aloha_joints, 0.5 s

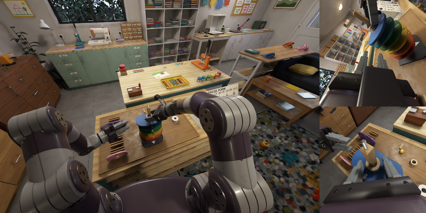R joints -5 -5 38 103 -101 -39 -116, 463 -14 260, 40 65 -64, 85 -53 0, 56. L joints 27 18 33 118 -82 -80 -58, 439 134 229, 58 -80 -14, -38 -11 -92, 30. Torso joints 616. Base. Camera 23 -11 756, 72 -10 -69, -14 -99 0
[0.463, 0.323, 0.578, 2.064, -1.435, -1.405, -1.011, 0.32, -0.093, -0.093, 0.658, 1.800, -1.766, -0.675, -2.028, 0.59, 0.616, 0.000, 0.000, 0.000]

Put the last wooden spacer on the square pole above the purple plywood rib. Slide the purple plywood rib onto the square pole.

[0.565, 0.632, 0.336, 1.649, -1.833, -1.304, -0.175, 0.32, 0.005, -0.133, 0.579, 1.861, -1.888, -0.759, -1.963, 0.59, 0.617, 0.000, 0.000, 0.000]
